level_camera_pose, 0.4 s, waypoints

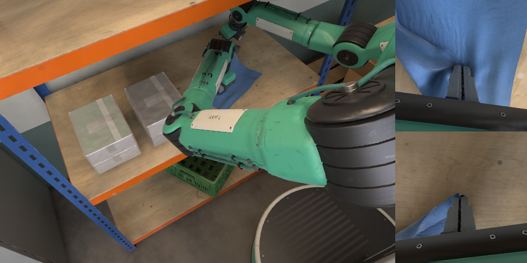R 67 728 968, -24 89 38, 76 -8 65, 2. L 28 798 772, -1 99 15, 63 13 -77, 1. Camera 1412, -6 81 58, 100 7 0
R517682492476589538576492565002 L507699443499599515563513423001

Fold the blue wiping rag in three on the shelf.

R517680494475588540576493564000 L507701443499599515563513423000
